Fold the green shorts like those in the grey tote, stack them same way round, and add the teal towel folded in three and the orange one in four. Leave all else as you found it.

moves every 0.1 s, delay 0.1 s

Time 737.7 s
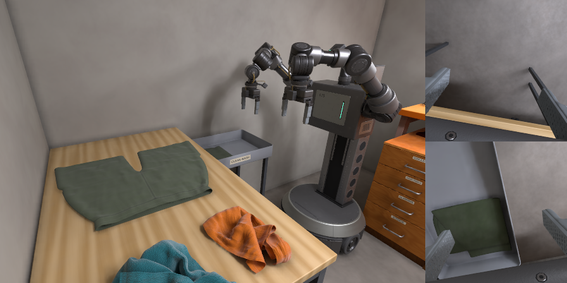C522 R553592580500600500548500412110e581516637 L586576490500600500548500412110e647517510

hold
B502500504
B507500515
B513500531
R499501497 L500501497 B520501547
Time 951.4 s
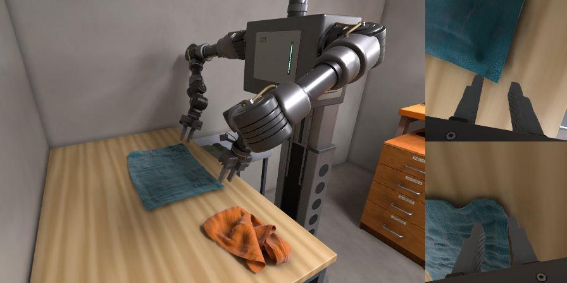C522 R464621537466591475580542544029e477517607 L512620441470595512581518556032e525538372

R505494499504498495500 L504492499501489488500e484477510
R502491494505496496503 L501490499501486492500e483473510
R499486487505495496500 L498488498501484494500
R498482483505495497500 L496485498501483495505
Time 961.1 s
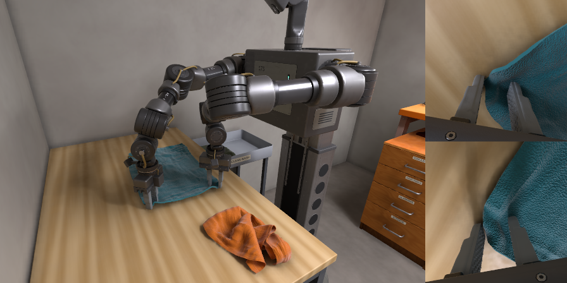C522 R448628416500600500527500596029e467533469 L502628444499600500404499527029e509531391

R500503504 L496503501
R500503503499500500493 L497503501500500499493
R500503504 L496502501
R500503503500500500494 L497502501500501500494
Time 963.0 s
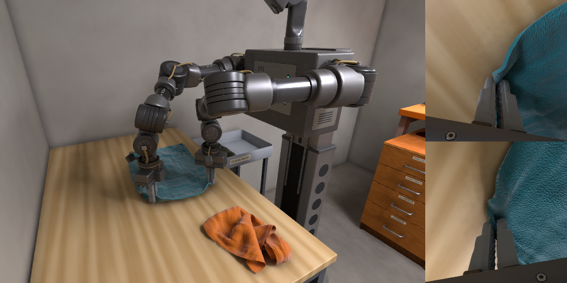C522 R448624420500600500528500596005e462530475 L498624446500600500406500533004e508527394

R495478505500501500500 L500478506500507500500
R495479505 L499478505500508500500
R495478506 L499478505500508499500
R494478507500501500500 L499478505500508499500
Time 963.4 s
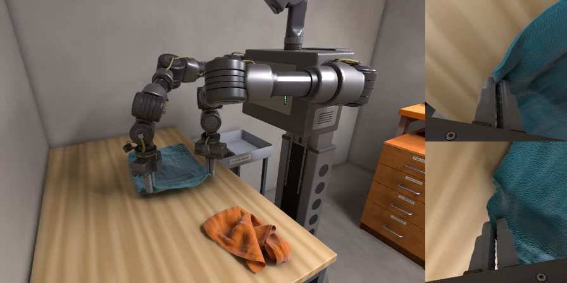C522 R446616422500600500528500596005e460523478 L498615448500600500410500543004e508520395

R494476508 L499477505500507499500
R495476508 L499476503501507500500
R495475508 L500475502501507500500
R494476509501501500500 L500475501500508500500
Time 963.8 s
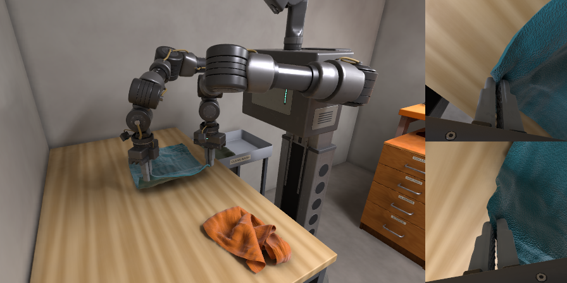C522 R444607425500600500529500596005e458518481 L497607450500600500413500550004e508515395

R493474510500502500500 L499474501499511500500e504475505
R493473512499503501500 L499474501499514500500e506468507
R492471514499504502500e496472518 L499472501499515500500e509461507
R492470516499504502500e498469518 L499470500499515501500e510464505
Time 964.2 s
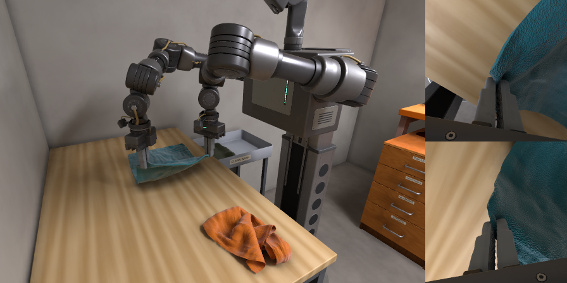C522 R442597430500600499532501595005e456511486 L497597450500600499422501563004e510505396

R491469517499504502500 L499469499499516501500e510470503
R491468517499503502500 L498468498499516501500
R490468518499503502500e500471521 L497468498498516501500
R489468519499504501500e502471521 L496468498498515501500
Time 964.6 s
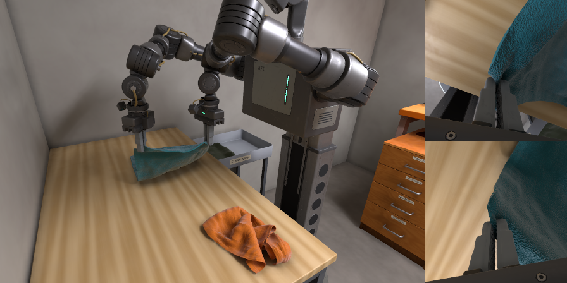C522 R438583437497600498537503593005e455497496 L496582449497600497439501580004e515489398

R490467520499504501500 L496467498499516501500
R491467519499504502500 L497468498499515500500
R491468517499504502500e504476517 L496469498499516501500
R491470515500504502500e508474515 L495470497498515501500
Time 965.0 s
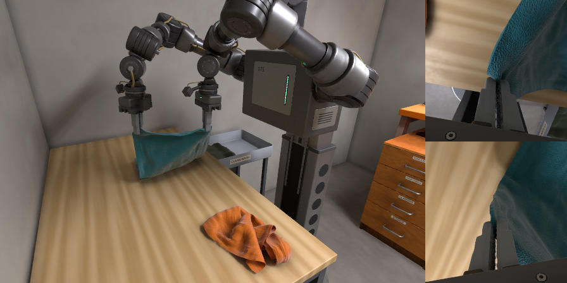C522 R434570445495600496542505591005e456487505 L494570449495600496458502591004e521480398

R492471513499504501500e508476513 L494471497498516501500
R494472511499504502500 L495472497498516501500
R494473509498505502500 L494473495498515501500
R494474508498505503500 L493474493497514501500
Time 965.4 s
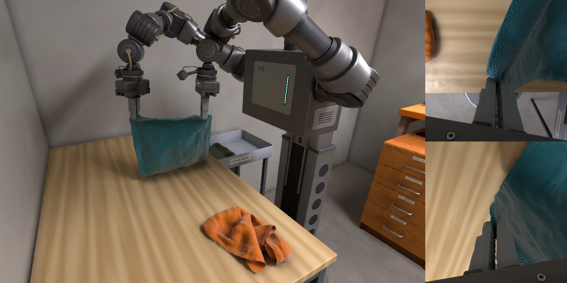C522 R432559449492600495546508588004e459479510 L492558447493600495478503597004e526471399

R494474507497506503500 L492474490496514502500
R494474507497506503500 L491474488495514502500
R494473506497507503500e509483511 L490474485495514502500e519478505
R494474506497507503500e512480509 L489474483495514502500e523474507
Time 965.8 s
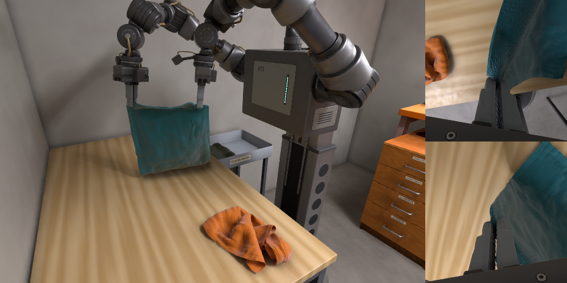C522 R429548452488599492553513584004e461474515 L488548443489599491497509600004e532464400

R494474505497506503500e512482509 L489474481496514502500e523477505
R494475505497506503500 L488474479496514502500
R493476504497506504500 L487476478495514502500
R493477503497507504500 L485477477495514502500
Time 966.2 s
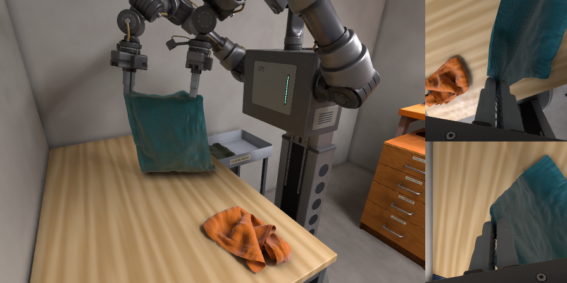C522 R427538454483598489559519578004e465468518 L483538435484598488515515598004e540456401

R493478503497507503500 L484478477495514502500
R494479502497506503500 L485479478496514502500
R494481502497506503500 L485481478495514502500
R495483501497506503500 L485483479495514502500
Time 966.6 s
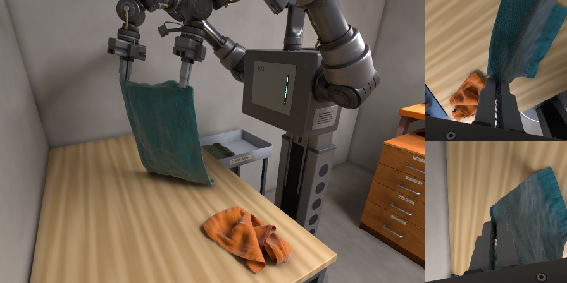C522 R424530455478597487565525572004e467465520 L477529426479597486533521592004e544453401

R495485500497507503500 L484485480495514502500
R495487499497507503500 L484487482496514502500
R495489498497505503500 L485489483495512502500
R496490498497504503500 L486490483495509502500
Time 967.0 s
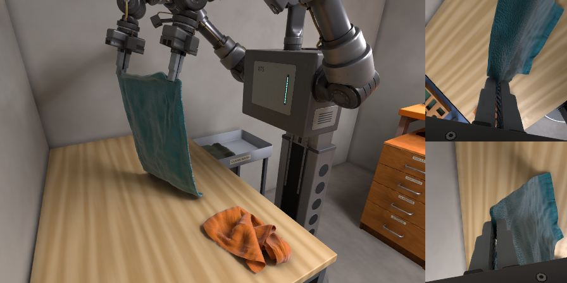C522 R422525455474595485570529566004e469463520 L471525419474595485547527584004e545452400

R495490498497504503500 L486490484495508502500
R495491498497504503500 L485490484495508501500
R495491497497504502500 L485491484495508501500
R494491496497503502500 L484492484495507501500
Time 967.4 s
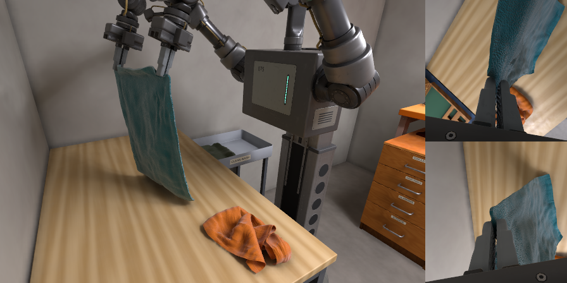C522 R420521454469594483572535560004e469462521 L464520412470593481557534575004e545452402

R494491496497504502500 L484492484495507502500
R494492495497504503500 L484492484495508501500
R494492495497504503500 L484492484495508501500
R493493495497503503500 L484493484495508501500
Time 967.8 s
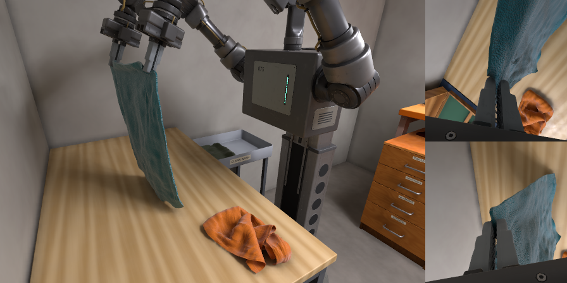C522 R418518452465592480574540555004e470462520 L457517406466592479564539567004e543453404

R493493495496504502500 L483494484495508502500
R493494494496504502500 L483494485495508502500
R493495494497504502500 L483494485495507502500
R493496493497504503500 L483494485495507501500e490508499
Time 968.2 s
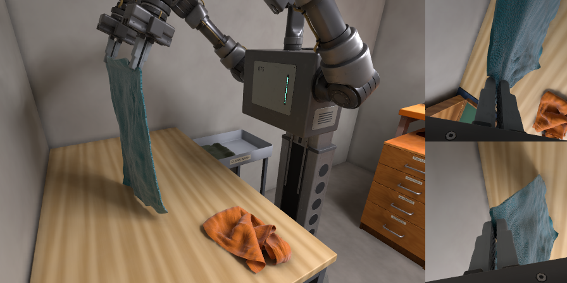C522 R415515449462590478575544549004e470462519 L450515400462590477569544557004e541455404

R493496493497504503500 L483496485495508501500e488510497
R493496492497504503500 L482497485495508501500e488512496
R493498492497503502500 L481498485495508501500e489511498
R494498492498503502500 L483498486495507502500e489510499
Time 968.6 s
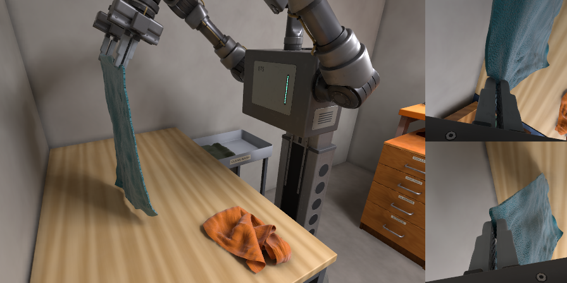C522 R412514446458588476576548544004e470463517 L443513394458588476574548546004e536459403

R496499494 L489499491e493507499
R498499497499501501500 L496499496498502501500
R500499500
hold
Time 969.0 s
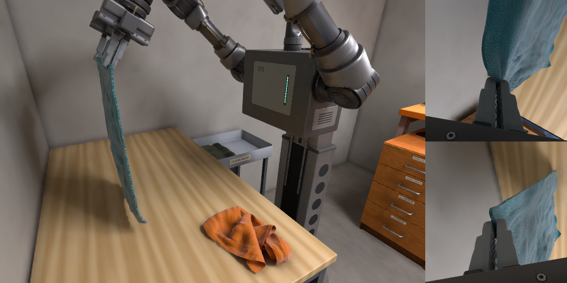C522 R411514445457587475576550542004e470463515 L440513391456586475576551542004e534461403

hold
hold
hold
hold
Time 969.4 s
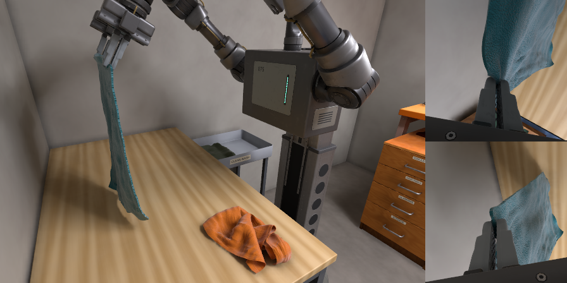C522 R411514445457587475576550542004e470463516 L440513392456586475576551542004e534461403

hold
hold
hold
hold
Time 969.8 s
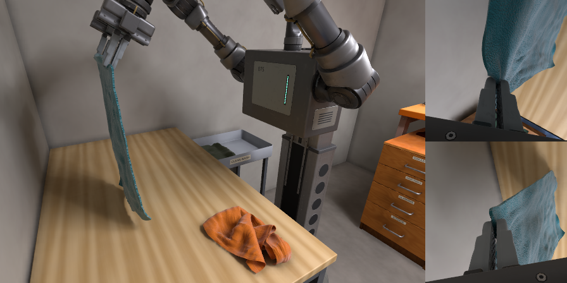C522 R411514445457587475576550542004e470463516 L440513392456586475575551542004e534461403

hold
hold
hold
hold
